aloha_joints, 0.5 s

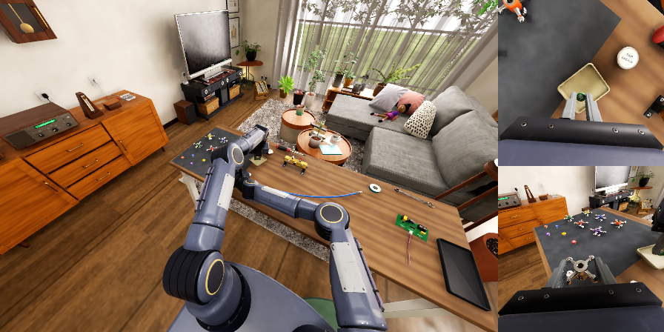R joints -23 101 55 59 30 -23 74, 501 439 78, 45 79 -41, 87 -49 0, 52. L joints 15 72 13 30 -40 66 -151, 713 385 37, 17 11 -98, 52 -86 0, 16. Torso joints 521. Camera 44 73 736, 60 33 -72, 50 -87 2
[0.268, 1.258, 0.223, 0.531, -0.700, 1.145, -2.631, 0.15, -0.398, 1.759, 0.968, 1.033, 0.522, -0.401, 1.297, 0.47, 0.521]

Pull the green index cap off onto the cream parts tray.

[0.276, 1.275, 0.218, 0.542, -0.702, 1.115, -2.624, 0.11, -0.398, 1.759, 0.967, 1.034, 0.523, -0.402, 1.297, 0.38, 0.521]
